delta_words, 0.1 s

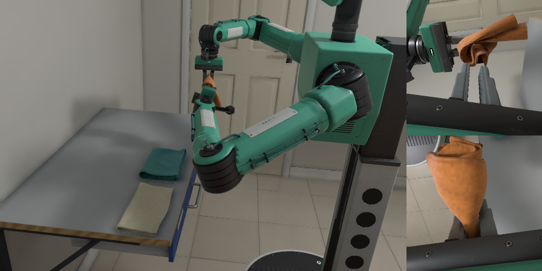R 37 441 1476, -1 100 0, -100 -1 5, 14. L 29 428 1343, 5 0 100, -29 96 1, 14. Base. Camera 1523, 2 41 91, 100 -4 0

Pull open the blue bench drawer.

R left 1 tipaway 0 close 6 L left 1 tipaway 0 B476506500
